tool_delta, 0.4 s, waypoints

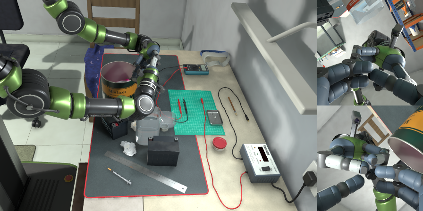R -18 615 901, -21 20 96, -59 76 -29, 14, tips 0 -16 130, 12 15 131, -12 15 130. L -8 624 895, -14 9 -99, 78 -60 -17, 0, tips 0 8 130, 12 -5 130, -12 -8 131. Base. Camera 862, 5 67 74, 100 -7 0

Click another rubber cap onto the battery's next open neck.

R500500500500500500491t500505500i500495500m500495500 L500500501t500498498i500500501m500504498 B501500500
